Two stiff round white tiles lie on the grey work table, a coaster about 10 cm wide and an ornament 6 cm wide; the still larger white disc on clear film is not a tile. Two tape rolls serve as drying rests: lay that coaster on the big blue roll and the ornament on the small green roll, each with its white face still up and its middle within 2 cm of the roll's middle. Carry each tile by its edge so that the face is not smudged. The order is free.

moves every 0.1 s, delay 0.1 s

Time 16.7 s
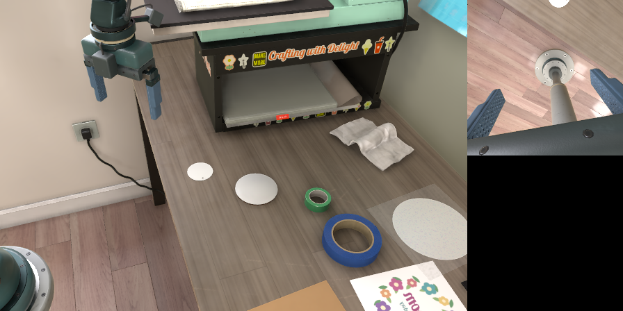C542 R453617409500600500590500457110

hold
R505504500
R513509501
R523516503
R531522504
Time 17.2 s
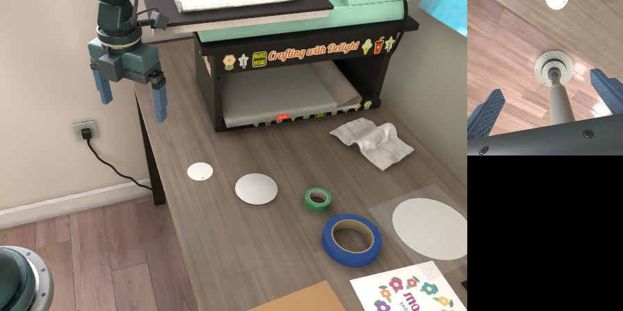C542 R458621410500600500590500457110

R538528504
R544531505
R547533505
R548534505
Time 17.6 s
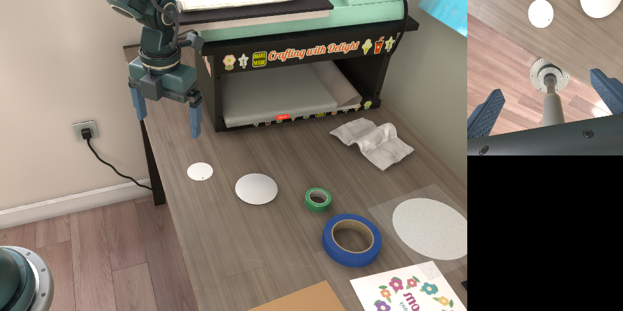C542 R475633412500600500590500457110

R548534505
R547533505
R547533505
R548534505
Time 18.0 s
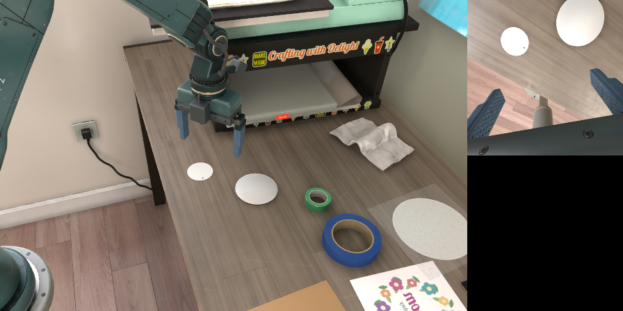C542 R492645414500600500590500457110

R546536505
R543539505
R533539504
R522538503
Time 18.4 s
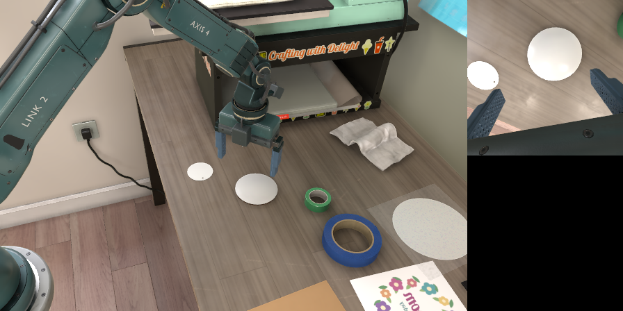C542 R511662416500600500590500457110

R511532501
R504524501
R501514501
hold
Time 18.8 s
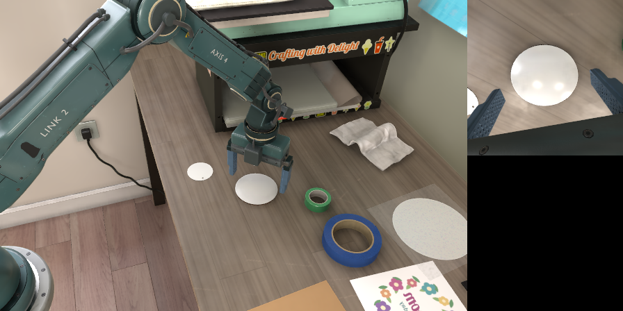C542 R514673416500600500590500457110

hold
hold
hold
R500504500
R499509500
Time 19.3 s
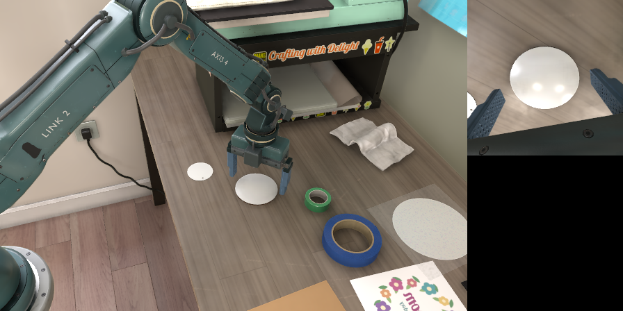C542 R514673416500600500590500457110

R499512500
R500511500
R500509500
R500507500
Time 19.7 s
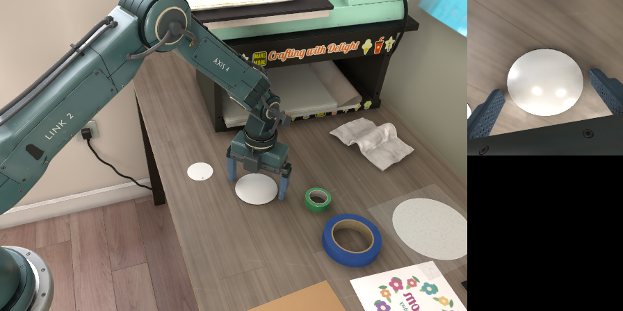C542 R514677416500600500590500457110

hold
hold
R500502500500500500482
hold
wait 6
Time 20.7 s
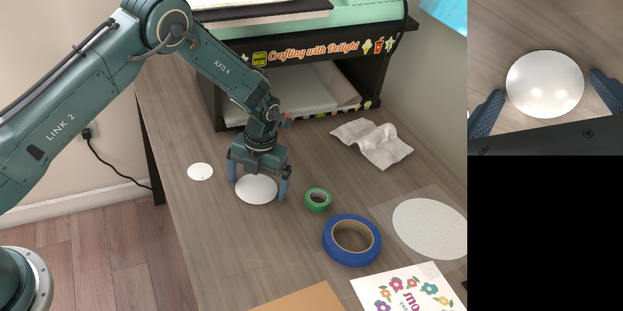C542 R514678416500600500590500457110

hold
hold
R499502500500500500497
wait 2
R500495500
R501487499
R505476496
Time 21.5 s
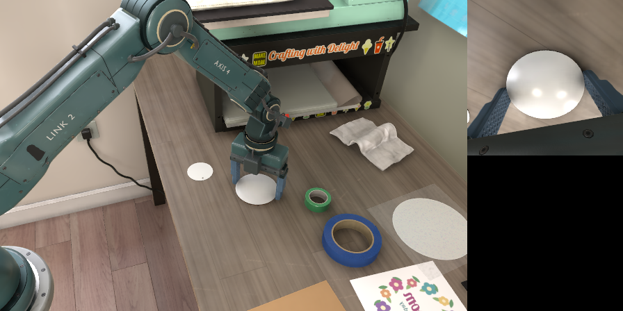C542 R514677416500600500590500457094

R511471491
R523473481
R534479473
R542487467
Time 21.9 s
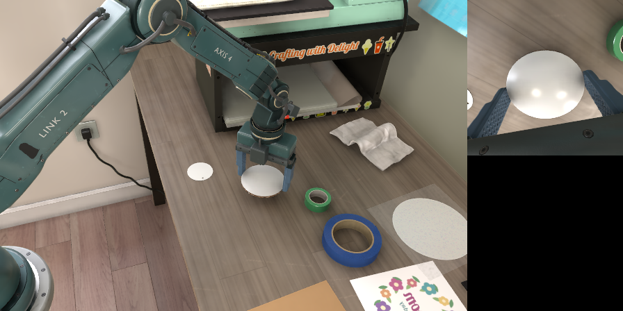C542 R521666411500600500590500456094

R544495465
R545500464
R546500464
R545500465
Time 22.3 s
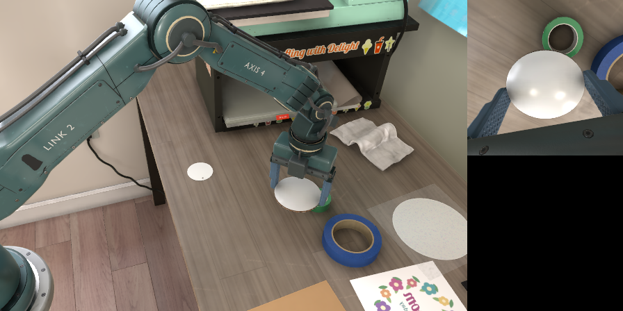C542 R536664399500600500590500457094

R544502465
R538504470
R530506477
R520509484
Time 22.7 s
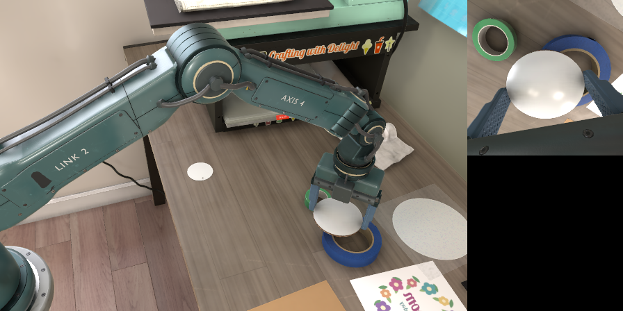C542 R555665384500600500590500457094

R512511490
R505508496
hold
hold
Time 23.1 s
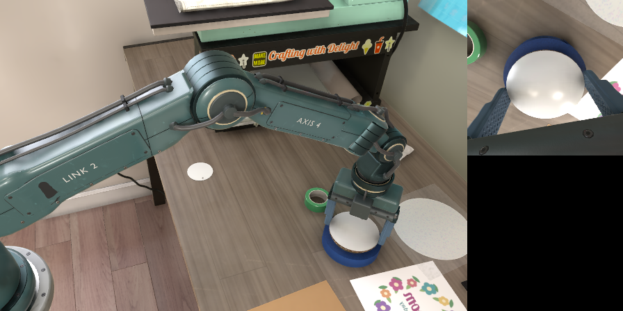C542 R560668380500600500590500457094

R500500500
hold
R500502500
R500507501
R500510502
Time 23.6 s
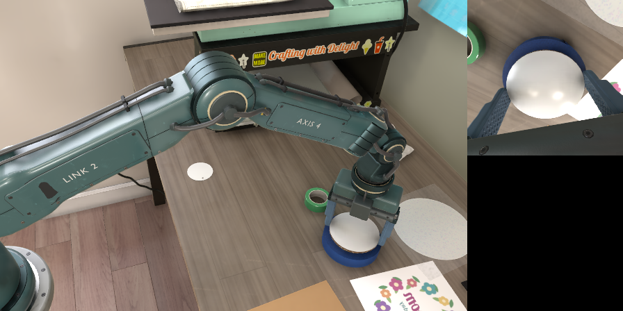C542 R560670380500600500590500457094

R500508501
R500503501500500500514
hold
R500500500
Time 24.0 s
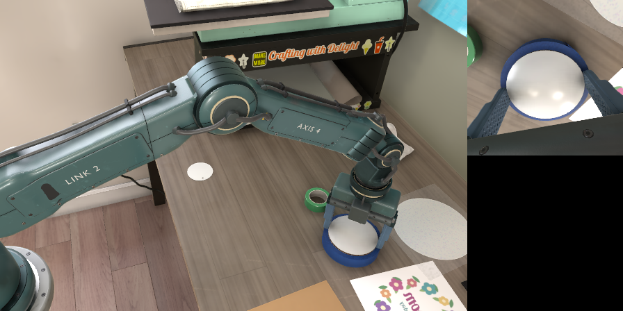C542 R560672381500600500590500457096

hold
hold
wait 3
R499491501500500500467
R495483503
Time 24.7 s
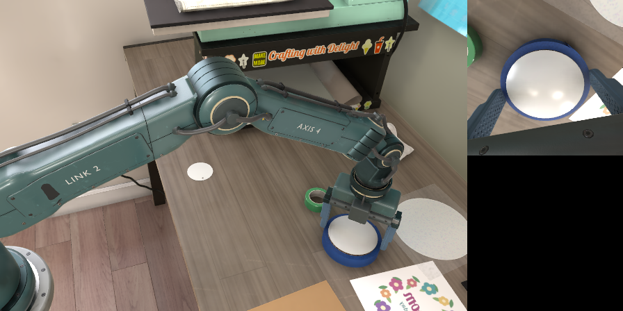C542 R560672381500600500590500457108

R485478510
R473482517
R463488524
R457495527
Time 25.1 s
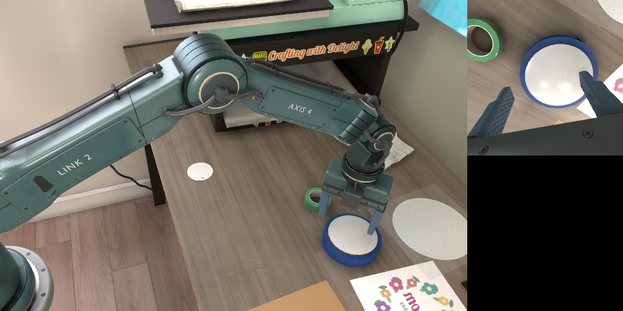C542 R552664386500600500590500456075

R453500530
R453501530
R453501530
R453500530
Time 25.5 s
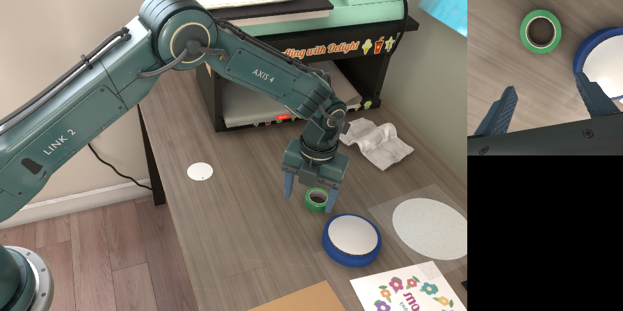C542 R534663397500600500590500456075

R453500529
R453501530
R453501530
R453501529
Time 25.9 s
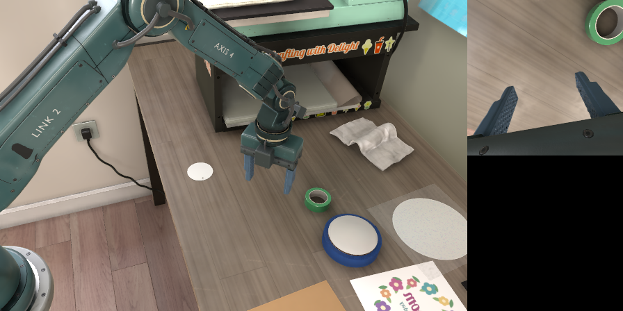C542 R517664408500600500590500457075

R453501530
R454501529
R454503530
R455507528
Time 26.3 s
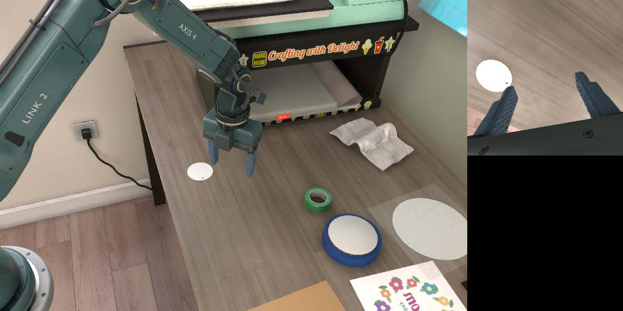C542 R495664421500600500590500456075

R465515522
R476522515
R488523508
R495518503
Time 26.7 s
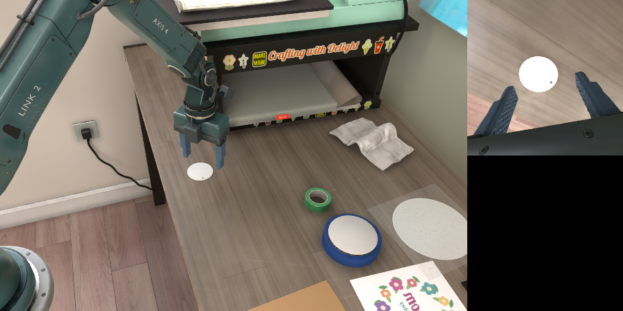C542 R482671429500600500590500456075

R499510501
R500504500
hold
hold
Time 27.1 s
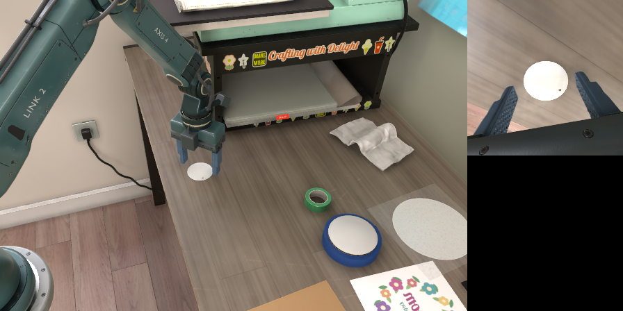C542 R481675430500600500590500457075

hold
R500506500
R500512500
R500512500
R501506500
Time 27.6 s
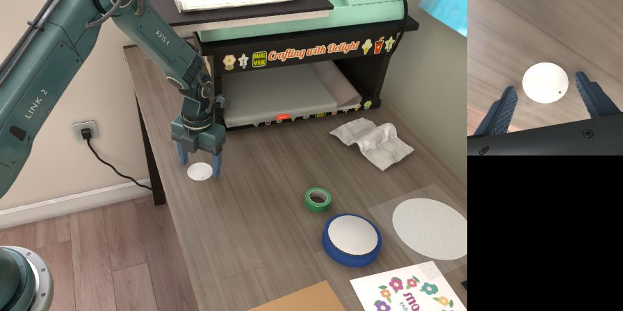C542 R481678430500600500590500457075

R501502500
R501502500500499500482
hold
R501502500500500500500
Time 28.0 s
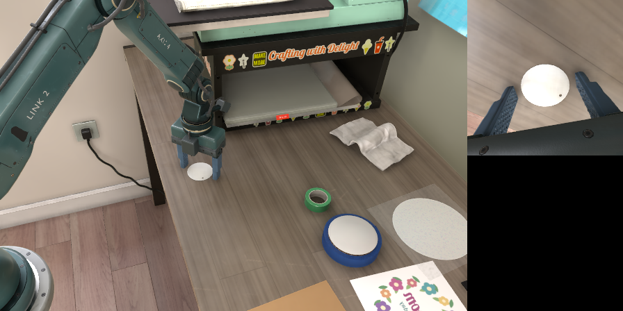C542 R481678430500600500590500457075

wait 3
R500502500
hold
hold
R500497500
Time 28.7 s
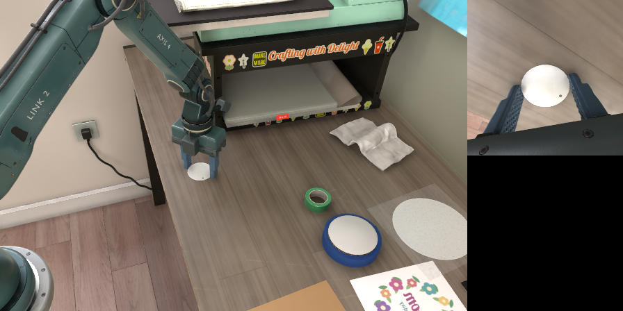C542 R481678430500600500590500457059

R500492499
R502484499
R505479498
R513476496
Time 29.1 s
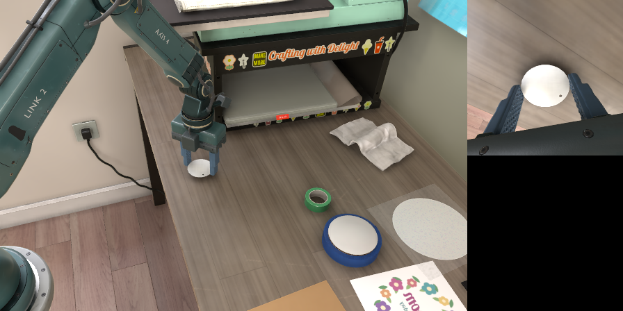C542 R482673429500600500590500457059

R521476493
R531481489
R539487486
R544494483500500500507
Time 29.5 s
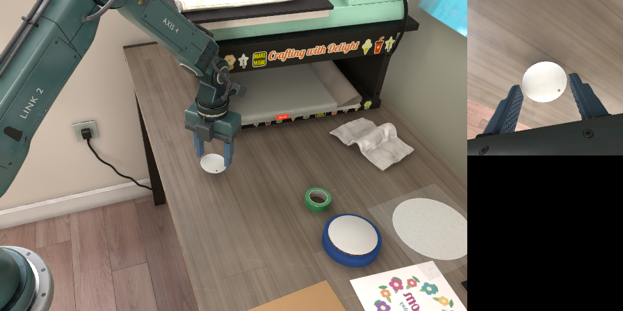C542 R494665426500600500590500457057

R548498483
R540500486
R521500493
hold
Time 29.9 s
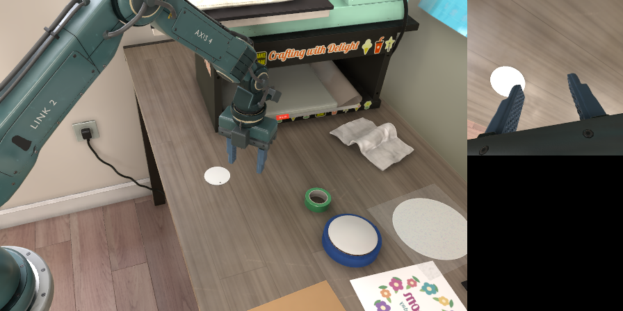C542 R509664420500600500590500457057

R500500500
R498501501500500500518
R492504503
R485509506
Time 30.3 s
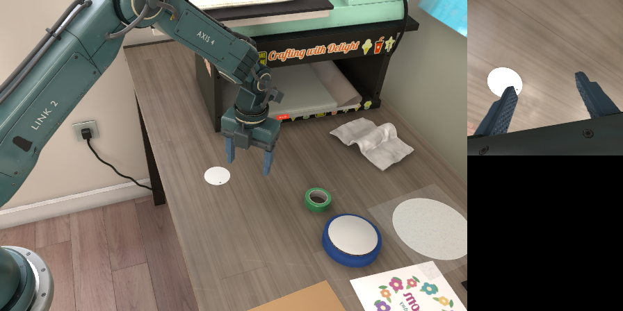C542 R509664420500600500590500457075

R477514508
R472517510
R471517511
R475515509
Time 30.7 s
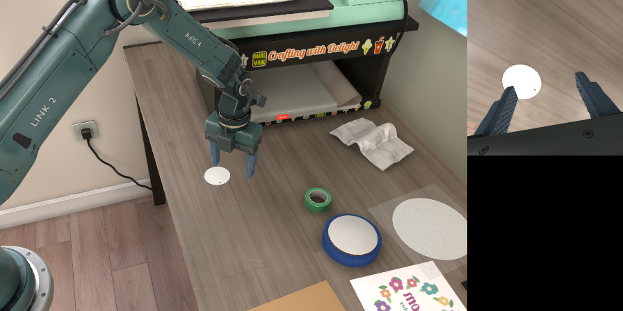C542 R498671424500600500590500457075

R480512507
R488508504500501500500
R494503502
hold
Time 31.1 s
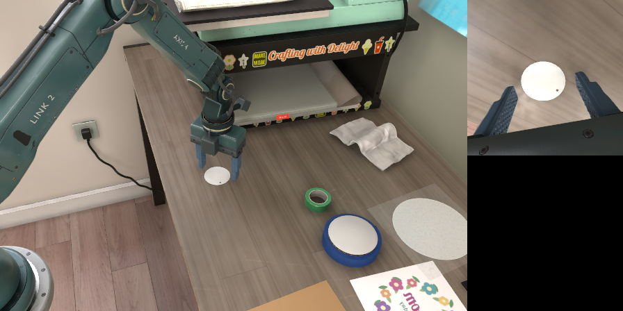C542 R492675426500600500590500456075

hold
R500500500
hold
R500505501
R500511501
R500512500
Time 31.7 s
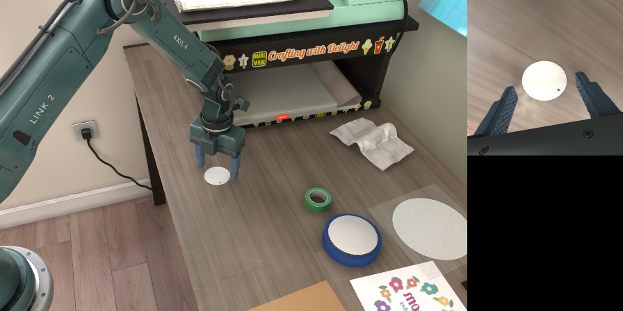C542 R492676427500600500590500456075

R500508500
hold
R500502500
R500502500500499500482
hold
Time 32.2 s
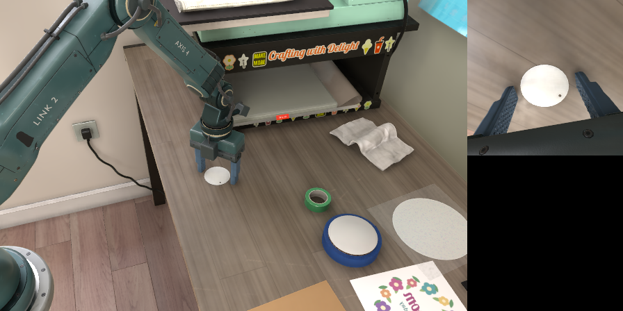C542 R492678426500600500590500456075

hold
R500502500500500500500
hold
hold
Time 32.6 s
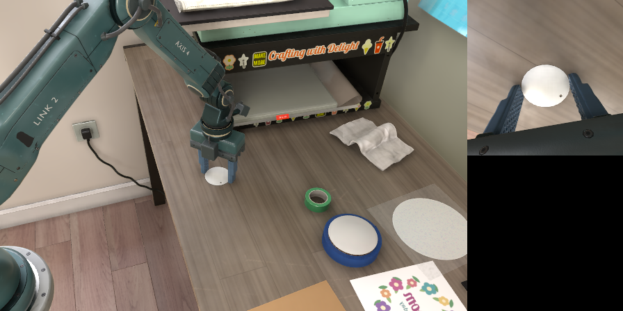C542 R492678426500600500590500457059

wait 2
R499497500
R500492500
R502484500
R505480498
R512476495
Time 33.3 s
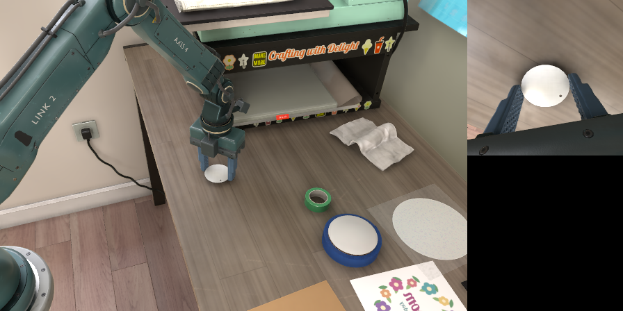C542 R492675426500600500590500457059

R521476492
R532480489
R539487486
R544494484
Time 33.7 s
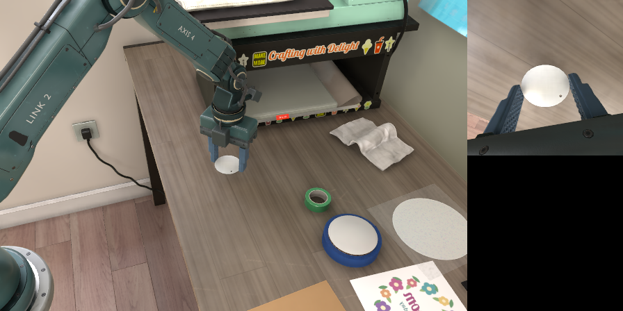C542 R502665423500600500590500457059

R547498483
R549500482
R548500482
R548501483
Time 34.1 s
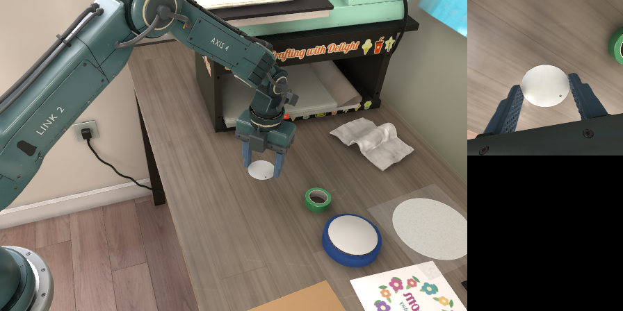C542 R521664416500600500590500457059

R545501484
R540503486
R535504487
R528507490
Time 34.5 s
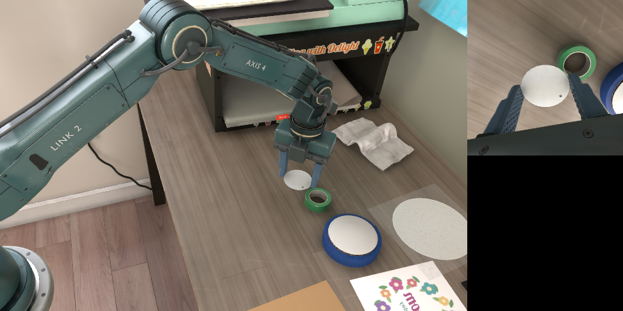C542 R537665410500600500590500457059

R522509492
R513511496
R507511498
hold
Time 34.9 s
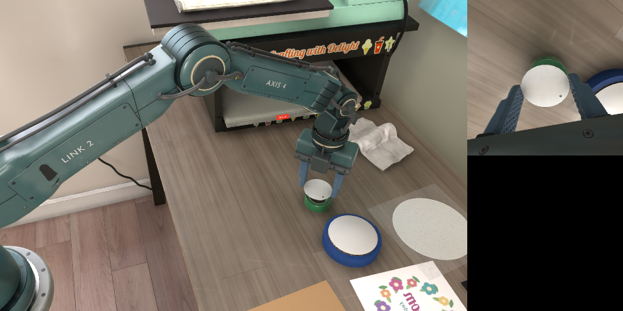C542 R547669407500600500590500457059

R500503500
R500500500
hold
hold
R500505500
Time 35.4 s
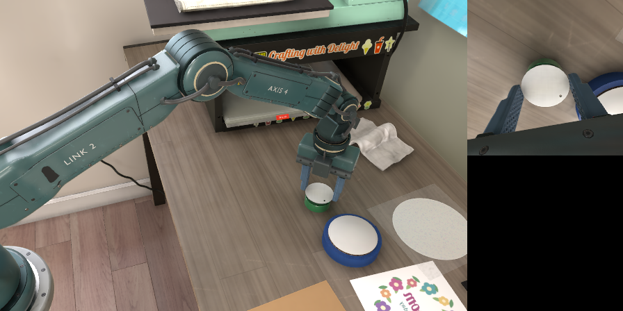C542 R547670407500600500590500457059

R500509500
R499510500
R500505501500500500513
hold
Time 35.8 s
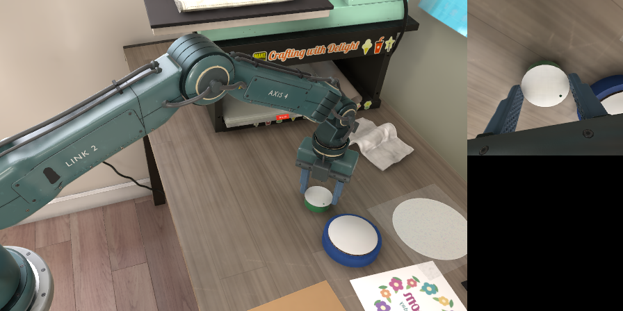C542 R547673407500600500590500457059

R500501500
hold
hold
hold
R500490500
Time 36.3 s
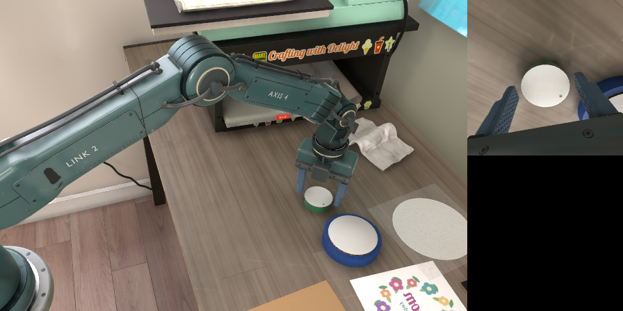C542 R547673407500600500590500457072

R500480500
R500467500
R500461500
R500462500
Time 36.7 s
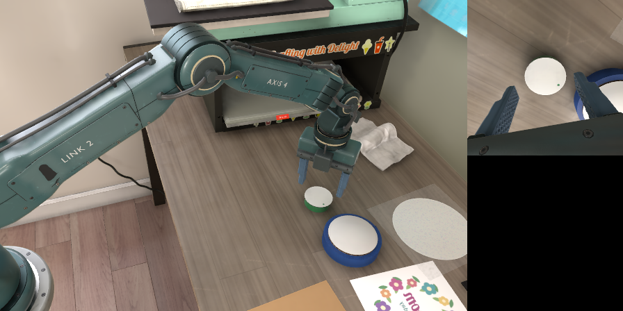C542 R547664407500600500590500457072

R500469500
R500482500
hold
R500500500
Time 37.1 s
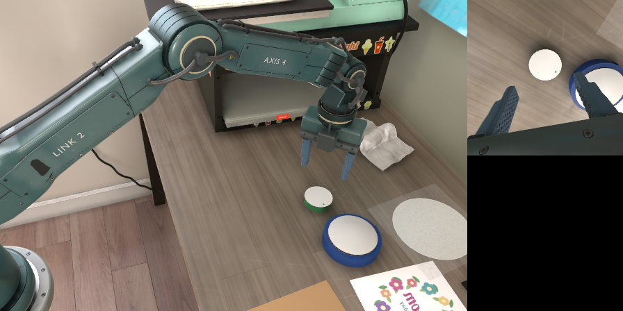C542 R547653407500600500590500457072

hold
hold
hold
hold
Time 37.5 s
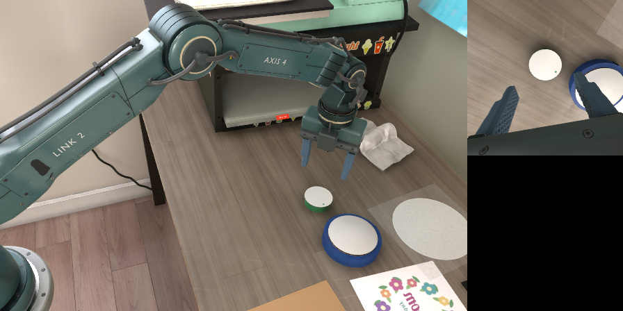C542 R547653407500600500590500457072

hold
hold
hold
hold
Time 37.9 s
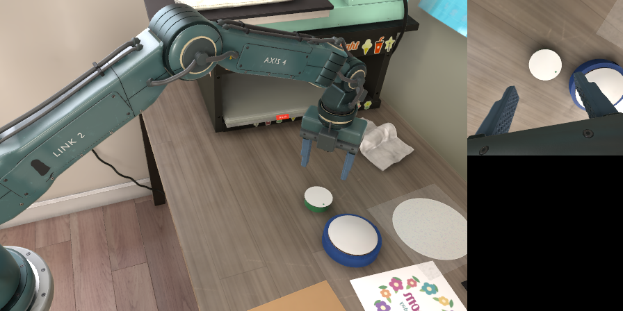C542 R547653407500600500590500457072

done
